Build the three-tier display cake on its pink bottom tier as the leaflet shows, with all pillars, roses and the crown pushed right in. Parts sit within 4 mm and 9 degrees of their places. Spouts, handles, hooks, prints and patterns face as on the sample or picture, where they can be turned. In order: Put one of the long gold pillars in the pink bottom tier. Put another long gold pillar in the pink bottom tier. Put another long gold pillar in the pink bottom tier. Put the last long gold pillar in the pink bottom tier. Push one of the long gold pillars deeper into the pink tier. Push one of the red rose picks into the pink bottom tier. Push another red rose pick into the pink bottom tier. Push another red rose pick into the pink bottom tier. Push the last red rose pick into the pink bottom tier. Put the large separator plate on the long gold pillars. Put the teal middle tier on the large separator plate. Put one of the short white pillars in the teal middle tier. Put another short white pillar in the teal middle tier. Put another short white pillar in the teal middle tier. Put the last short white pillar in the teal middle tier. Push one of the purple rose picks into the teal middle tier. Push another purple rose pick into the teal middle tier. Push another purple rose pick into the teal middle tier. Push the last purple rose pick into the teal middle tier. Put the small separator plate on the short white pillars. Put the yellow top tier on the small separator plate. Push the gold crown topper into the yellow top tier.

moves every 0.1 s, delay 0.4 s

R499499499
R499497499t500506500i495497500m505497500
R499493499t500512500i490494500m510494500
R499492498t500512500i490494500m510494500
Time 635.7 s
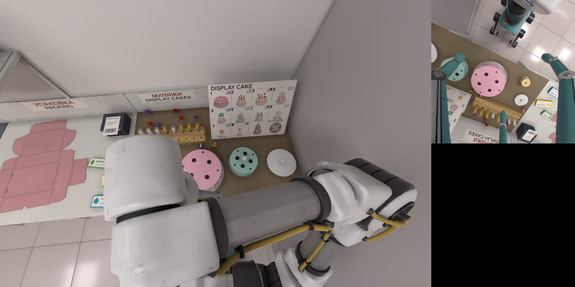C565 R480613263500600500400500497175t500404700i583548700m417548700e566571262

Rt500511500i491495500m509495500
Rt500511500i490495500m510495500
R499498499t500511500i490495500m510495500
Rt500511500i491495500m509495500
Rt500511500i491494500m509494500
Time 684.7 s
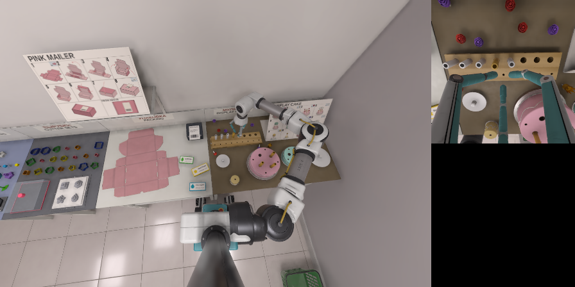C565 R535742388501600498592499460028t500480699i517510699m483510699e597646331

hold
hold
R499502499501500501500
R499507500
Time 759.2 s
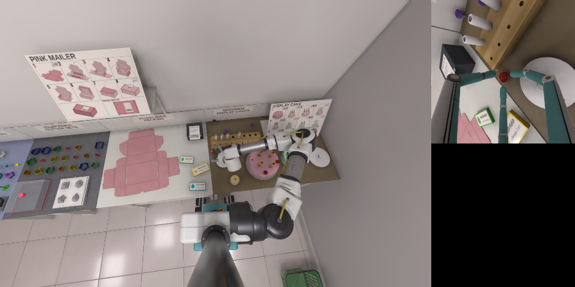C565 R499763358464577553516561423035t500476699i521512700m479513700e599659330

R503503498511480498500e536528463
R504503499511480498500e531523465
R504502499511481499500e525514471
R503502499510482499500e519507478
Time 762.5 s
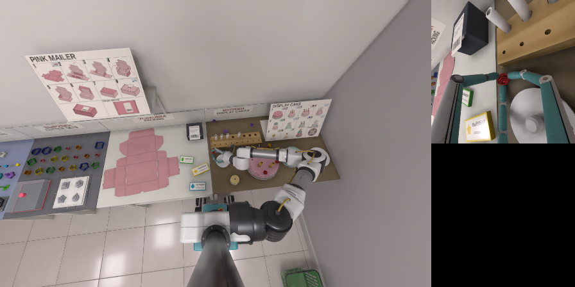C565 R495770361440564548550577460020t500484698i515508698m486508699e615679312

R533469489485511491500
R535472488483512490500
R534475488483513489500
R533478489482513489500e508471496
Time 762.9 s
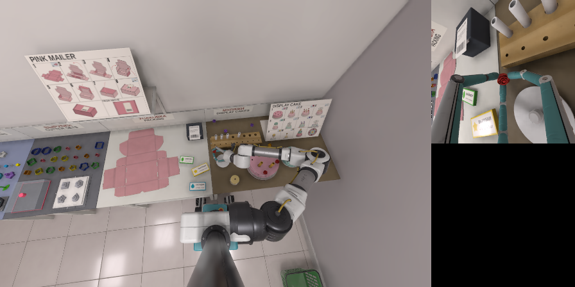C565 R499762360444569547551572453020t500484698i515508698m486508699e618671311

R532480490483513490500e506474496
R532482491482513490500
R532483491482513490500
R532484491482513489500
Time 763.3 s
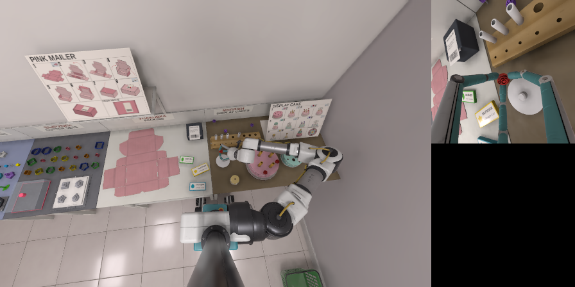C565 R511754356459582540550557434020t500484698i515508698m486508699e621661309

R531484491483512489500
R531485491483512489500
R532486491483513490500
R534486491482513490500
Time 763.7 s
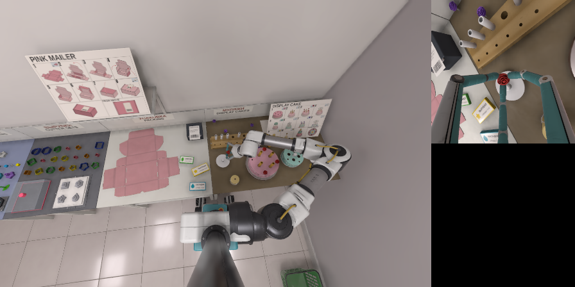C565 R523749353473593527544537418020t500484698i515508698m486508699e623654309

R535487491482513490500
R537487491482513489500e502489498
R539487490483513489500
R542488489484512490500
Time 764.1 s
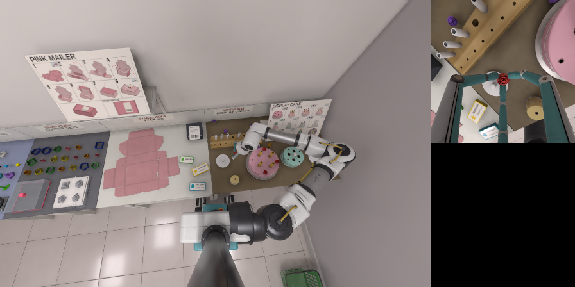C565 R535745349487599511534515407020t500484698i515508698m486508699e623650308

R542490489485511491500
R534497490488508493500
R523502493492505495500
R511503496
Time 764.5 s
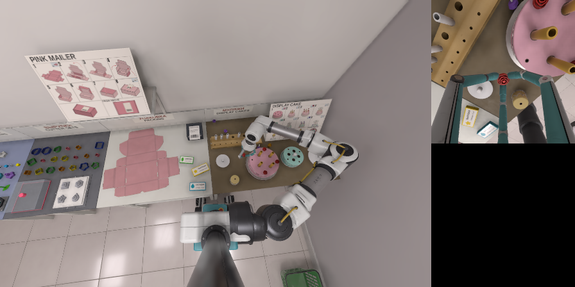C565 R548742345499600492521493402020t500484698i515508698m486508699e624648307

R505502498499501498500
R501500499
hold
hold
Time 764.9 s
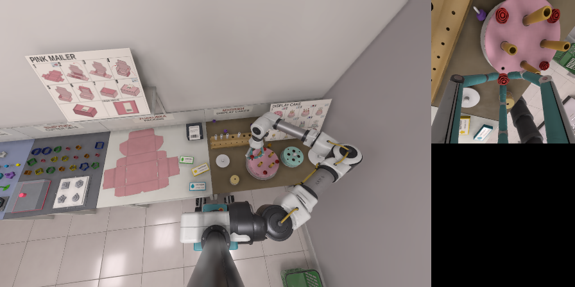C565 R559741341505598479511479403020t500484698i515508698m486508699e625648305

hold
hold
R499500499t500518494i475486489m525486489
R499502499500500502500i474485489m526485488
R500505499500500503500t500519493i473485488m527485487
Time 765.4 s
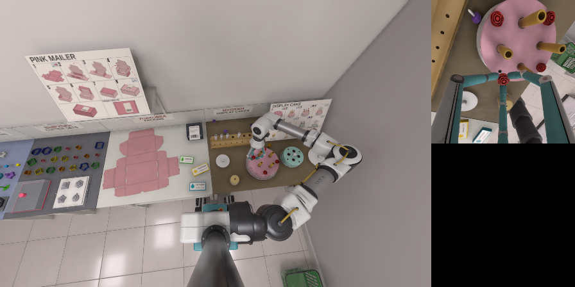C565 R560741341506598479510479403020t500484698i515508698m486508699e625648305

R500506499500500504500
R501506498501500504500
R500506498501500504500
R500506498
R499506499500500502500
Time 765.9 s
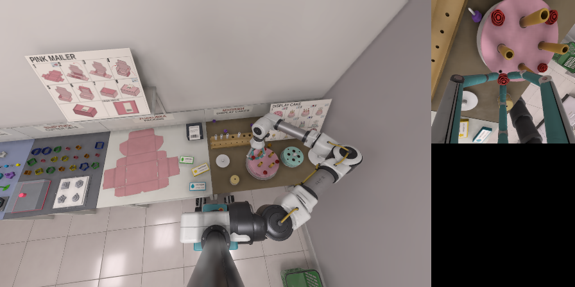C565 R560743341503598479511479403019t500484698i514508698m486508698e626649304

R499507499
R499507499
R499507499
R499506499
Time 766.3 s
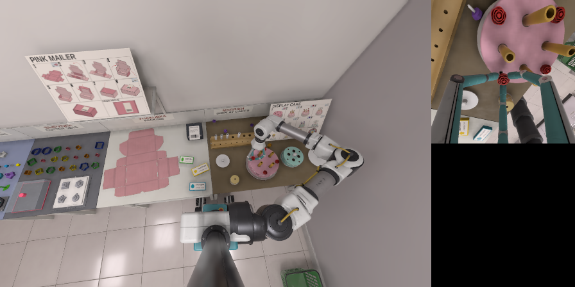C565 R560745341500598480512480403019t500484698i514508698m486508698e627650302

R499507498
R499508498
R500509498
R500509498
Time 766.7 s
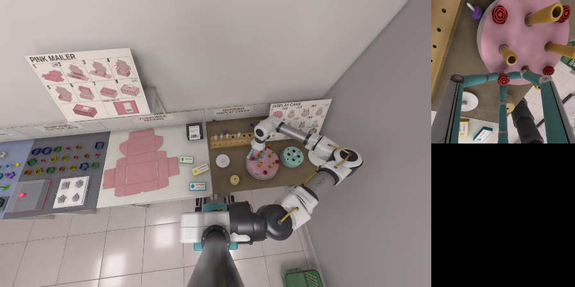C565 R560747341499598479512480403019t500484698i514508698m486508698e627651303

R500510498
R499510498
R499510498
R499510497t500516495i474484488m526483488
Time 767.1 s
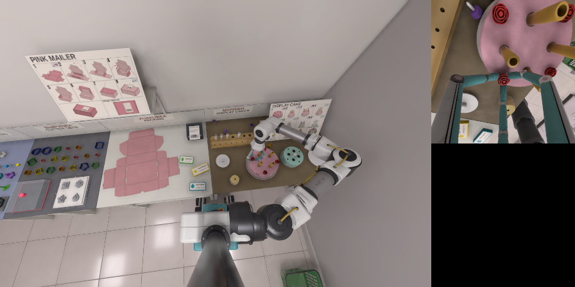C565 R560750341499598480512480403019t500484698i514508698m486508698e627652303

R499499499t500517494m526483488
R499498498
hold
hold
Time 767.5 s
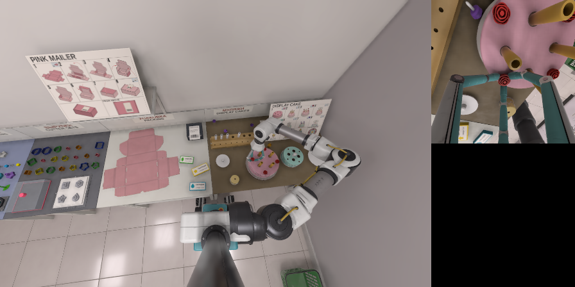C565 R561751342499598480512480403019t500487696i514510698m486510698e627653304

hold
hold
R499498498t500512496i483490493m517490493
R499497498t500503499i496498499m504498499
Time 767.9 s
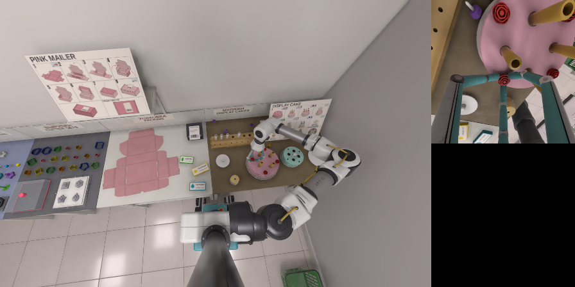C565 R560751341499598480512480403019t500486697i514509698m486509699e627652303

Rt500499500i501500500m499500500
Rt500499500i501501500m499501500
Rt500499500i501501500m499501500
Rt500498500i502501500m499501500
Rt500494501i504502500m495503500
Rt500493501i505502500
Rt500494501m495502500
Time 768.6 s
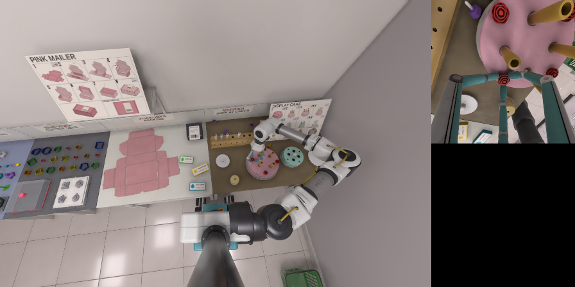C565 R560750341499598479512480403024t500483697i517510699m484510699e627652303

Rt500494502
Rt500495502
Rt500494502
Rt500494502
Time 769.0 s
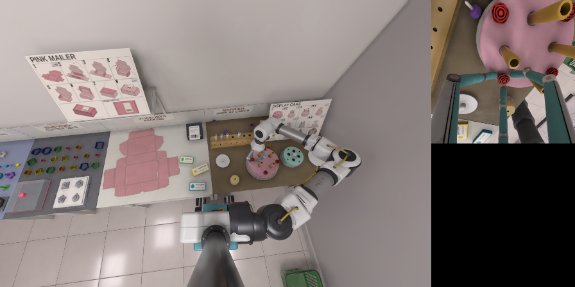C565 R560750341499598479512480403035t500478698i521513699m479513699e627652303

Rt500493502
hold
Rt500493502
R499497500t500499501i498499500m502499500
R499489500t500505499i493496498m508495498
R499477499t500511497i486492496m514492496
R501462499t500499500i502501501m499501501
R507455498
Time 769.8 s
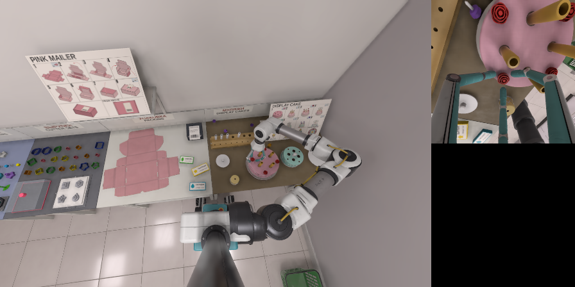C565 R560750341499598480512480403037t500476699i522513699m478513699e627652303

R517454500501501500500t500493502
R530459501501501500500
R544466502502501500500m499500500
R556475503502501499500
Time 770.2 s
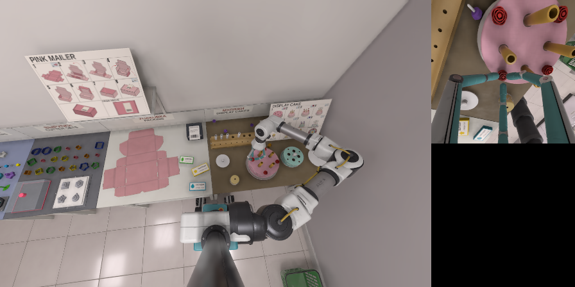C565 R561742341499598480512480403025t500480698i516509698m485509698e628649300

R564484504503501499500e519499456
R569491504503501499500e518501457
R570496504503501499500e516503459
R571501504503501499500e513505463
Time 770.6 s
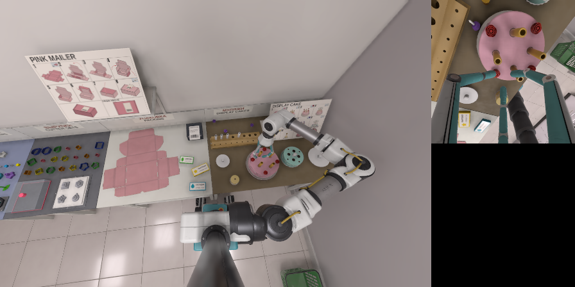C565 R574728342499598482511482402036t500476700i521512699m479512700e634647290

R570505504503501499500
R570507505503501499500
R570509504504501499500
R570512504504501499500
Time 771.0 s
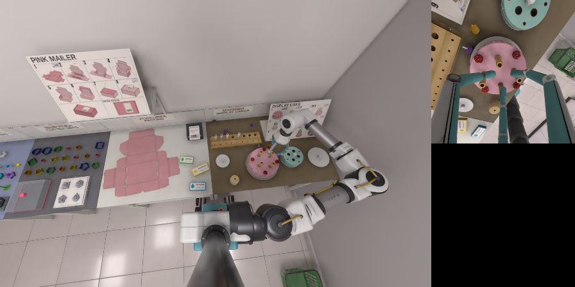C565 R593727344499599485509485402036t500476700i521512699m479512700e639648277

R570514503504501499500
R569516504504501499500
R568517504504501499500
R567518504504501499500
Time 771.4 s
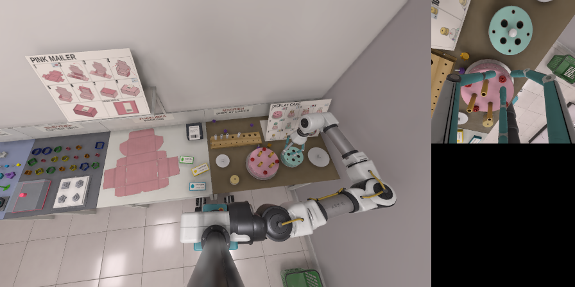C565 R616730346498599488508488401036t500476700i521512699m479512700e641650268

R567520503504501499500
R566522504504501498500
R566524504504501498500
R565526504504501498500
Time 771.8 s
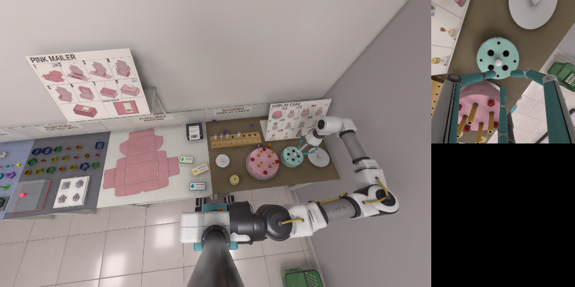C565 R639736348498600492507492401036t500476700i521512699m479512700e641651265

R564529503e494506528
R560532503503501499500
R555534503503501499500
R543532503503501498500
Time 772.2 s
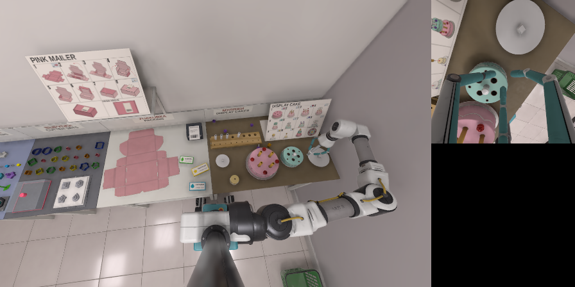C565 R661743350499600496506496400036t500476700i521512699m479512700e641652268

R529529501
R515521500
hold
hold
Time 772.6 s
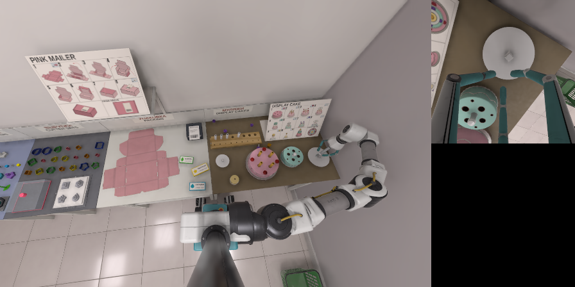C565 R681754352498600498505498400036t500476700i521512699m479512700e637656279

R498499498
hold
hold
hold
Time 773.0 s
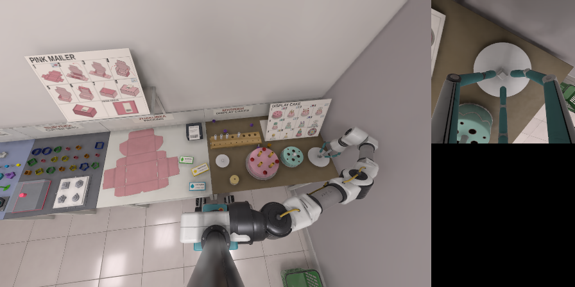C565 R687762352500600499505499400036t500476700i521512699m479512700e636659283

hold
R497497497
R496496497
hold
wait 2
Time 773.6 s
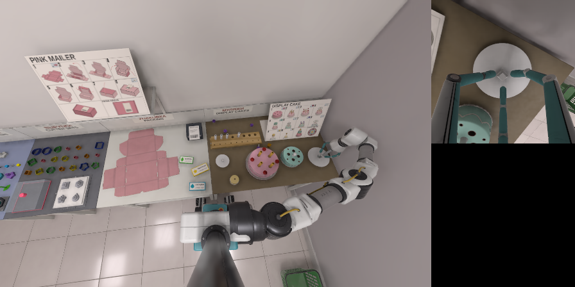C565 R687762352500600499504499400036t500476700i521512699m479512700e636659283

R497501498501494500500
R497505499501488500500
R497509498500483500500
R497511499500482500500
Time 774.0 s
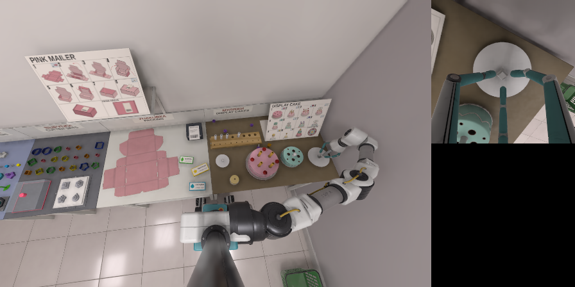C565 R686761352500600500504499400036t500476700i521512699m479512700e636659282

R497513499500487500500
R498513498
R498509498
hold
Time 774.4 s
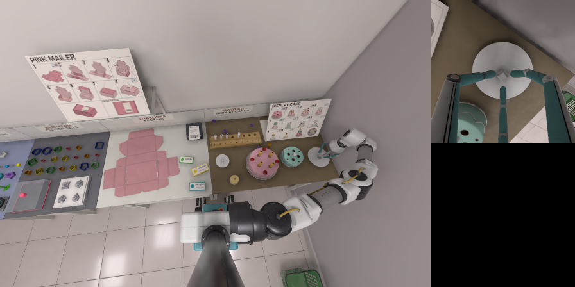C565 R686765352500600500522500402036t500476700i521512699m479512700e636660283

hold
R498498497500500500500t500503500i498499500m503498500
Rt500505500i496497500m505497500
Rt500505500
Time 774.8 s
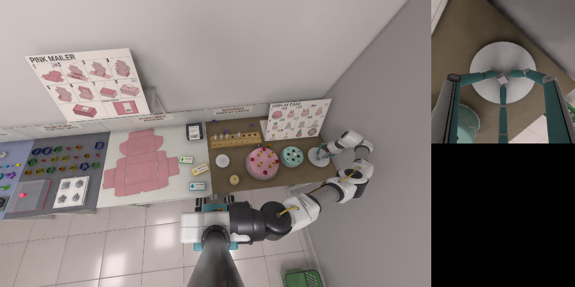C565 R686768352500600500526500403036t500476700i521512699m479512700e635663284

Rt500505500i496497500m505497500
Rt500501500i496498500m504498500
Rt500501500i499500500m501500500
Rt500506498i493496497m507496497
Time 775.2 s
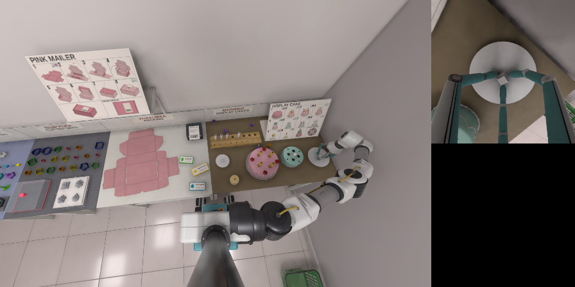C565 R686768352500600500526500403027t500480700i518510699m483510700e635663284

Rt500513495i486492494m515492494
R497496498t500517494i481489492m520488492
R497489499t500510497i488493496m512491495
R494479498
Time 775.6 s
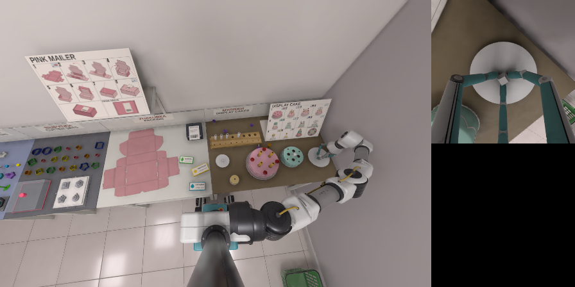C565 R686768352500600500526500403022t500482699i515508699m486509699e635663284

R484467497500499500500i489494496
R471458495
R456454493500498500500t500511496i487493495m514490494
R446455491500498500500t500513496i485492494m516488493
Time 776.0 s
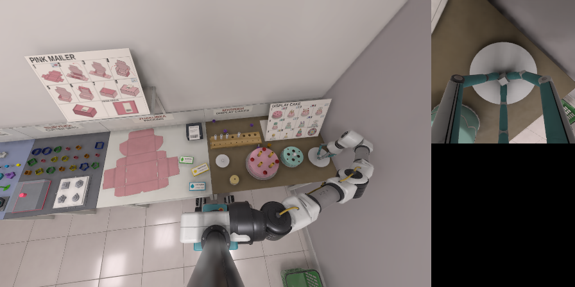C565 R686767352500600500526500403018t500484698i513507698m487508699e635661283

R438458491500497501500t500515495i483491493m518487492
R435461490500497501500
R433464490500497501500
R432467490499496500500
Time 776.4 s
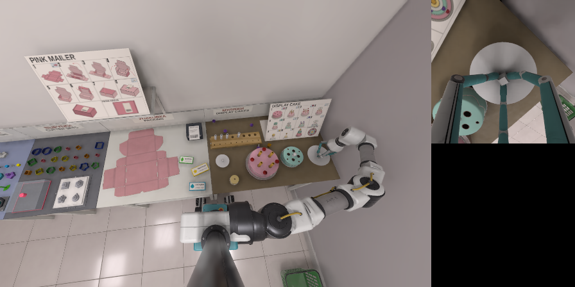C565 R675753351500600500527500404018t500484698i513508698m487508699e640654271

R432469490499496500500
R431470490499496501500
R431471490500497501500
R430473490500497501500
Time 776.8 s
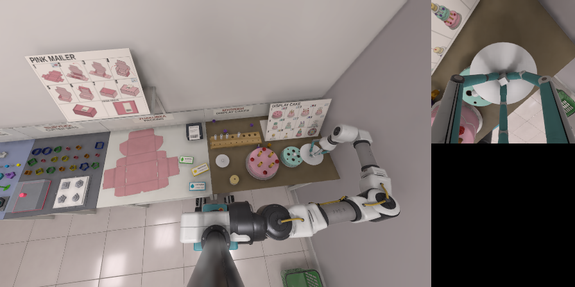C565 R654742348500600501531500405018t500484698i512508698m487508699e642652260

R430475490500496501500
R429476490m517486492
R429478490499496501500
R428480489
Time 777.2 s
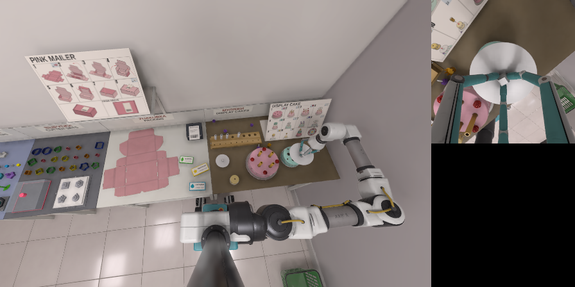C565 R632733345500600501534500406018t500484698i513508698m487508699e642651256

R428483489500497500500
R428487489500497500500
R432494490
R438501491499498501500
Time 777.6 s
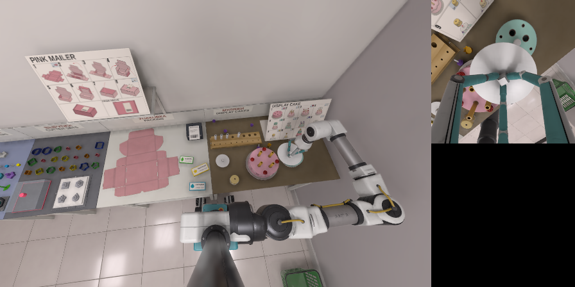C565 R609726342500600500538500408018t500484698i512508698m487508699e642650260

R455510493499498501500
R472514495
R487512497i485490494m518486492
R495506498
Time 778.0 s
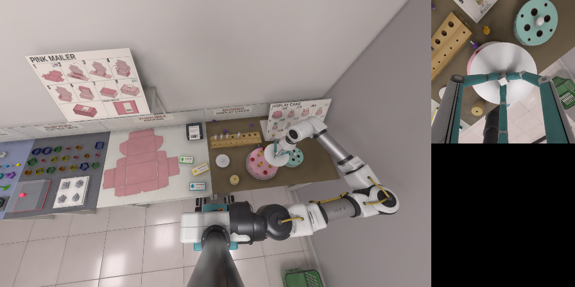C565 R587724339501600500541500409018t500484698i512508698m487508699e641650269

hold
Re502491495
Re501491495
hold
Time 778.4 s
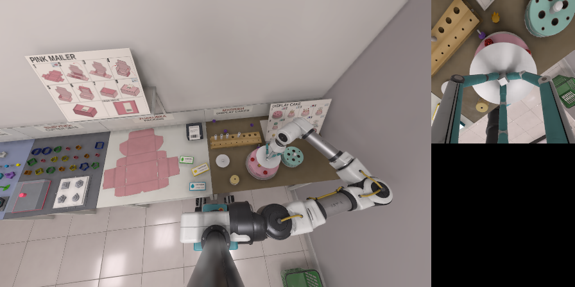C565 R580728338500600500542500409018t500484698i512507698m487508699e640651273

hold
hold
R499499499500499500500
R500501500500498500500
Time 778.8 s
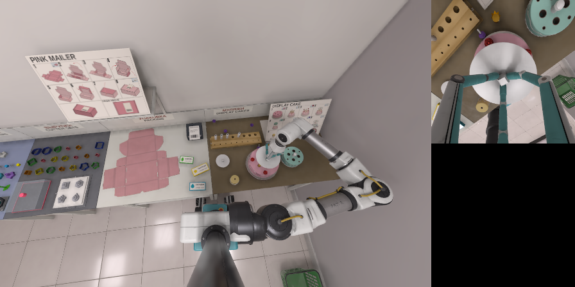C565 R580728338500600500542500409018t500484698i512507698m487508699e640650273

R500503500499497500500
R499505500
R499506500
R498506499
R499506499
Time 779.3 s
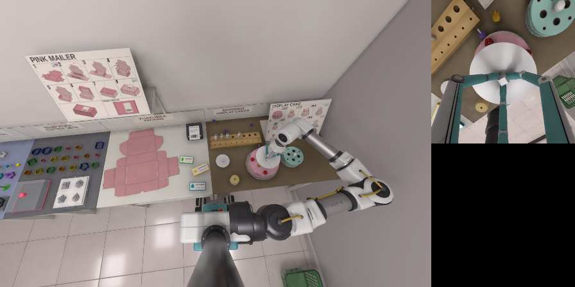C565 R581729338499600499544500410018t500484698i512507698m487508699e640650273

R499505499m517485491
R499504499
R499505499
R498505499
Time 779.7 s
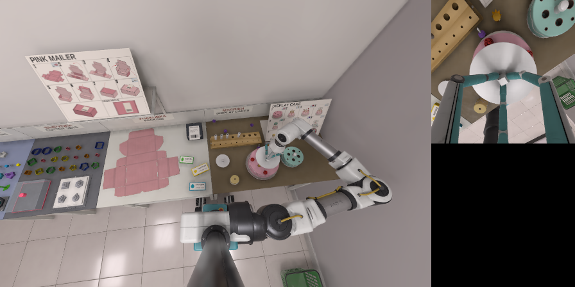C565 R580731338499600499545499410018t500484698i512507698m487508699e640651274

R498506499
R498504499
R499498499
hold
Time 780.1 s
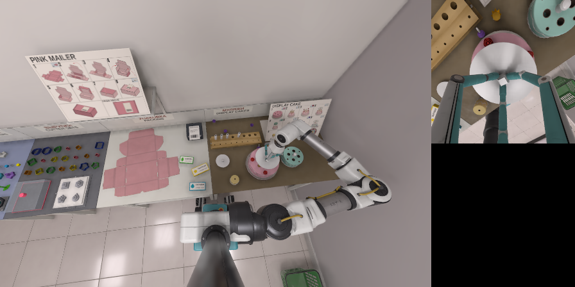C565 R581733339500600499545499410018t500484698i512507698m487507698e640651274

hold
hold
hold
hold
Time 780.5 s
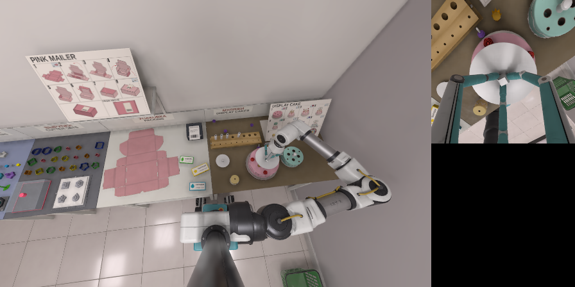C565 R581733339499600499545499410018t500484698i512507698m486508698e640651274

Rt500508498i492494497m510492496
R498497499t500501500i499499500m501499500
Rt500499500i501500500m499500500
Rt500499500i501501500m499501500
Rt500499499i502501499m499501499
Rt500498500m498501500
Rt500494500i505503500m495502500
Rt500494501i506503501m495503501
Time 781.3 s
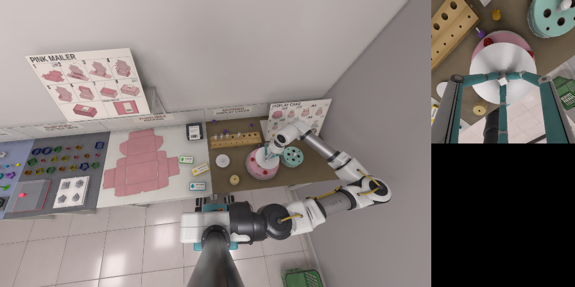C565 R580733339500600499545499410022t500482699i514508698m485509699e640651274

Rt500496501
Ri503501501
Ri502501501
hold
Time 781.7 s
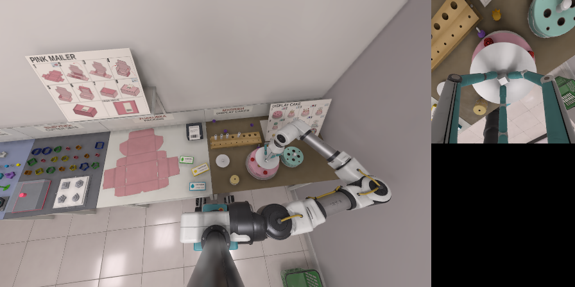C565 R580733339499600499545499410032t500476699i518511698m481511699e640651274

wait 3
R500500499
hold
hold
R500499499
hold
hold
R499491499t500503499i496498499m503498499
R500482499t500508498i490494497m509495497
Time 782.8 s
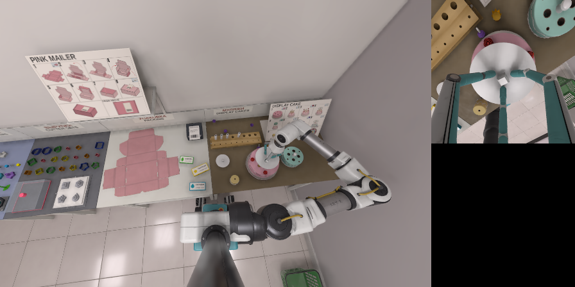C565 R581733339499600499545499411036t500475700i521512699m479512699e640651274

R505473501t500512496i485491495m515491495
R513469502t500498501i503502501m497502501
R529476506i508505503
R545487509
R558502512500499500500
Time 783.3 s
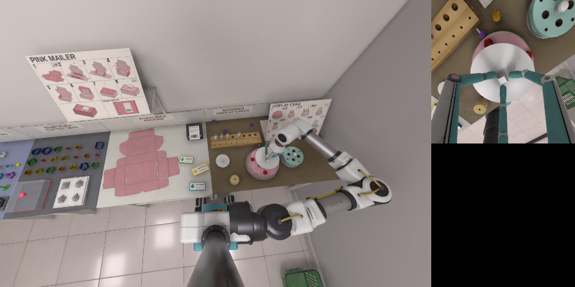C565 R581729339499600499545499411017t500483697i512507697m488507696e640650273

R564512513501499500500
R565520514
R565524513501499499500
R563529513501499499500
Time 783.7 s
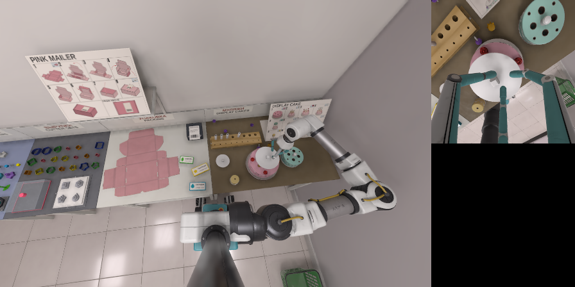C565 R594723342499600499545499411033t500477699i520512699m480512699e642650268

R562532513
R557535512501499499500
R551535510
R537531507501499499500
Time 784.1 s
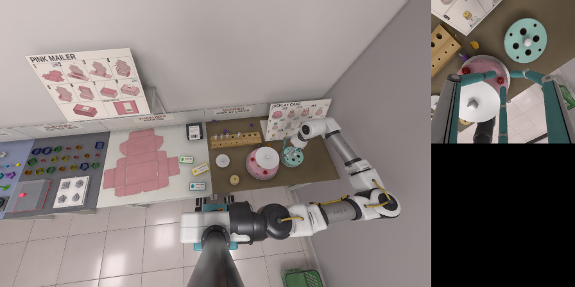C565 R615731347499600499546500411034t500477699i520512700m480512699e642651263

R524525504
R511515502
R504507500
hold
